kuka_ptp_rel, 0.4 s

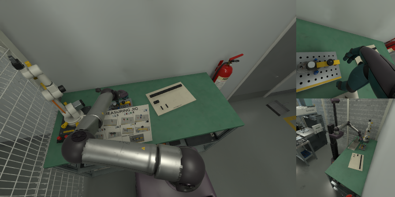R joints -71 81 -66 85 52 35 43, 596 225 177, 1 0 -100, 82 -58 0, 59, tips 14 10 124, 24 84 125, 7 84 125, -10 41 66, -21 39 59. Torso joints 911. Base. Head -11 53. Camera 16 142 929, 59 -12 -80, -20 -98 0

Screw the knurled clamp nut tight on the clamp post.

PTP_REL {A1 -8.82, A2 -4.67, A3 -0.42, A4 11.22, A5 -0.40, A6 -2.08, A7 -0.36}
GRIP(59.8)
SET_torso({t1 -2.7})
